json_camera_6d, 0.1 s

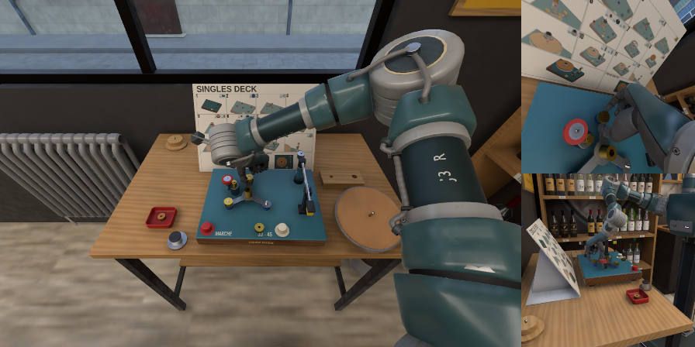R -34 7 639, 1 70 71, 46 -63 62, 18, tips 15 24 124, 15 70 126, 6 43 74, -10 41 65, -22 40 59. Base. Camera 1345, 0 -70 -71
{"arm": {"position": [-0.034, 0.007, 0.639], "rotation": [-0.889, -0.319, 0.330, 0.458, -0.634, 0.622], "gripper": 0.018, "thumb": [0.015, 0.024, 0.124], "index": [0.015, 0.070, 0.126], "middle": [0.006, 0.043, 0.074], "ring": [-0.010, 0.041, 0.065], "little": [-0.022, 0.040, 0.059]}, "base": [0.000, 0.000, 0.000]}

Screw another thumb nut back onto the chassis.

{"arm": {"position": [-0.033, 0.007, 0.639], "rotation": [-0.999, -0.020, 0.026, 0.032, -0.708, 0.705], "gripper": 0.018, "thumb": [0.014, 0.024, 0.124], "index": [0.015, 0.070, 0.126], "middle": [0.006, 0.043, 0.074], "ring": [-0.010, 0.040, 0.066], "little": [-0.021, 0.039, 0.060]}, "base": [0.000, 0.000, 0.000]}
